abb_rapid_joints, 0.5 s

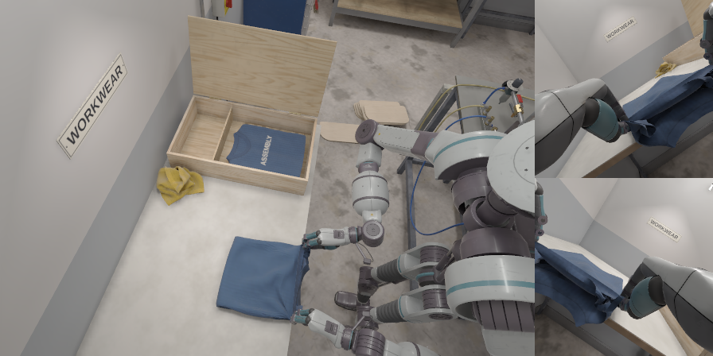R joints 46 44 -99 135 -42 -86 92, 426 -22 911, 58 9 -81, 80 12 59, 0, tips 19 54 151, 26 69 154, 6 66 153. L joints -28 21 5 136 14 -25 6, 427 250 913, 58 -10 -81, -80 13 -59, 0, tips 19 -52 151, 25 -70 154, 6 -66 153. Torso joints 560. Base. Camera 572 498 2146, 5 -54 -84, -98 -19 6
T_ROB_R: MoveAbsJ [46.4,43.7,-98.6,134.7,-41.7,-86.3,92.0], vmax, fine, tool0;
T_ROB_R: g_MoveTo 0.0;
T_ROB_R: Set_thumb [19.1,54.1,151.2];
T_ROB_R: Set_index [25.5,69.4,154.3];
T_ROB_R: Set_middle [6.4,65.5,153.3];
T_ROB_L: MoveAbsJ [-27.8,21.1,4.9,136.0,14.4,-24.9,6.1], vmax, fine, tool0;
T_ROB_L: g_MoveTo 0.0;
T_ROB_L: Set_thumb [19.3,-51.5,151.4];
T_ROB_L: Set_index [25.3,-70.1,154.2];
T_ROB_L: Set_middle [6.2,-66.3,153.1];
Set_torso [559.7];
Set_base [0.0,0.0,0.0];

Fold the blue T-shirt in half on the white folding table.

T_ROB_R: MoveAbsJ [44.4,43.6,-101.4,131.8,-49.9,-85.6,95.3], vmax, fine, tool0;
T_ROB_R: Set_thumb [25.4,81.3,138.6];
T_ROB_R: Set_index [28.7,46.6,144.3];
T_ROB_R: Set_middle [7.0,57.0,148.8];
T_ROB_L: MoveAbsJ [-30.6,21.4,4.2,132.9,14.5,-15.1,5.0], vmax, fine, tool0;
T_ROB_L: Set_thumb [25.3,-80.6,138.2];
T_ROB_L: Set_index [28.7,-47.7,145.0];
T_ROB_L: Set_middle [6.7,-58.3,148.6];
Set_base [0.1,-0.1,0.0];
